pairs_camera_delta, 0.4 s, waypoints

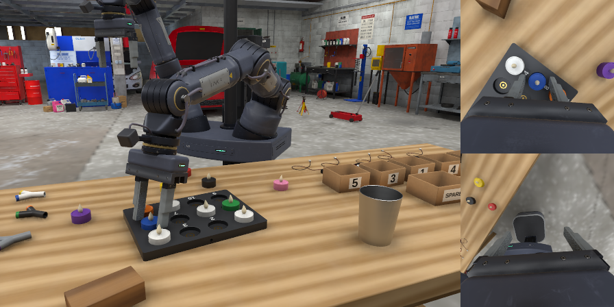R -329 -264 974, 0 96 28, -90 -12 42, 110. L -148 118 618, -14 99 4, -86 -14 49, 50. Camera 318, 0 -96 -28

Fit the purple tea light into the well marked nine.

R: position x=+0 y=+0 z=+0 rotation rx=-0.1 ry=+0.0 rz=+0.0 | L: position x=-3 y=-20 z=-6 rotation rx=-0.3 ry=-0.1 rz=+0.4
